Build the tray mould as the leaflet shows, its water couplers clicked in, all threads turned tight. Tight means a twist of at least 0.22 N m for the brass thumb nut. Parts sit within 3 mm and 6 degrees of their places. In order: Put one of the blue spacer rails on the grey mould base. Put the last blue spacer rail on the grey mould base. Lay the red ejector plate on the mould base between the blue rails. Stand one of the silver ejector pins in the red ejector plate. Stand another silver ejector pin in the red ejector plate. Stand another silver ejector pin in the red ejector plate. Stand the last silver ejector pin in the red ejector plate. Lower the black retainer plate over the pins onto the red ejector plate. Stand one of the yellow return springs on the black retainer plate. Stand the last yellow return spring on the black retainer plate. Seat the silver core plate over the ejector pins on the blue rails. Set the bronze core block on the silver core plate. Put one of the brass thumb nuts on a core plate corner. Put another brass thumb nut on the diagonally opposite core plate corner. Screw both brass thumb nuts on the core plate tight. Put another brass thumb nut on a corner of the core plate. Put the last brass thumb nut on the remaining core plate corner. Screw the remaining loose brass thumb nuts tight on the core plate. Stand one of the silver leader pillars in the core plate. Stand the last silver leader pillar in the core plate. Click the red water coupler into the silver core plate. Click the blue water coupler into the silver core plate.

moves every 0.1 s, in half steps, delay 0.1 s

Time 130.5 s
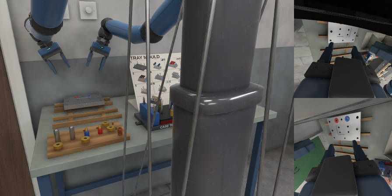C518 R428545517463591485585540534060e505499469 L393545504538591514585459533060e416490430

R500546500e500544500 L500546500e501544498
R500544500e503544499 L500546500e501544498
R500542500e503544499 L500542500e501544498
R500542500e501544498 L501542498e501544498
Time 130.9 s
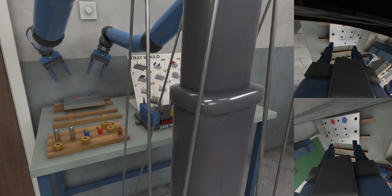C518 R428555517463591485585540534060e505509469 L393555504538591514585459533060e416500430

R503542499e501544498 L501542498e501544498
R501540498e501542498 L500540500e500542500
R500540500e500542500 L500540500e500542500
R500542500e500542500 L500542500e501544498
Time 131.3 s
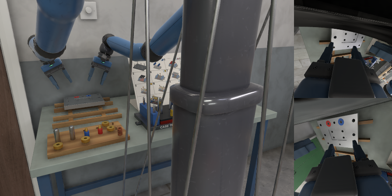C518 R428565517463591485585540534060e505519469 L393565504538591514585459533060e416509430

R500542500e500544500 L500542500e501544498
R500538500e500544500 L500538500e501544498
R500532500e500544500 L500532500e501544498
R501522498e500534500 L500522500e501536498
